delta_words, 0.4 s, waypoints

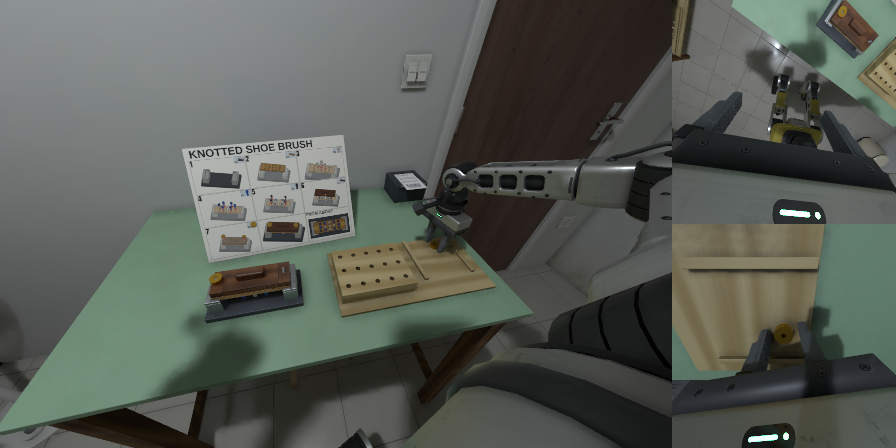R 284 447 464, 0 100 0, -42 0 91, 39. L -270 65 60, 0 100 0, 86 0 52, 110. Base. Head -31 39. Camera 472, 0 63 78, 100 0 0

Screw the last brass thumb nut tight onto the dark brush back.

R up 5 tipaway 0 close 38 L right 0 B500500500
